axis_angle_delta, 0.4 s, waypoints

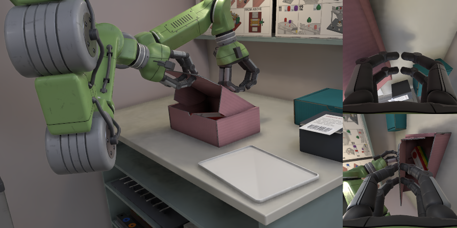R 441 17 1074, 89 7 -46, -46 1 -89, 0, tips 19 -7 146, 18 6 146, -18 6 146, -18 -6 146. L 649 42 978, 16 -18 -97, 97 -15 19, 3, tips 18 10 130, 18 -9 131, -18 -9 131, -18 9 131. Base. Camera -109 -805 1273, 49 82 -29, 84 -53 -12

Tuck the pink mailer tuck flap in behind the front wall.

right position: -0.1 0.0 -0.2; rotation: -0.02 -1.00 0.00 12.9; thumb: 0.0 1.9 -1.1; index: 0.0 -3.1 -1.9; middle: 0.0 -2.9 -1.7; ring: 0.0 3.2 -2.0
left position: 0.0 -0.9 -2.9; rotation: -0.67 -0.44 -0.59 0.3; gripper: 0.3; thumb: 0.0 0.0 0.0; index: 0.0 0.0 0.0; middle: 0.0 0.0 0.0; ring: 0.0 0.0 0.0
base: 0.0 0.0 0.0
